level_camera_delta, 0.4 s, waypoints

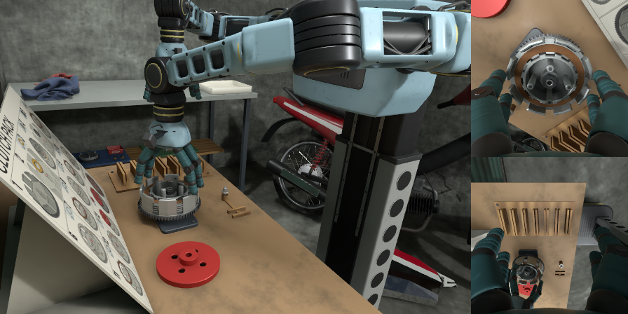R -158 181 881, 0 100 -1, 87 0 50, 112, tips 19 -66 131, 19 66 131, -19 66 131, -19 -66 131. L -124 314 636, 0 100 -1, -96 0 28, 111, tips 19 64 132, 19 -63 132, -19 -62 133, -19 63 133. Base. Camera 391, 2 37 93, 100 -6 0

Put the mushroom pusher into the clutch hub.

R500499500t500500500i500500500m500500500r500500500 L500480500500500500501t500502499i500497499m500497499r500502499 B500500500
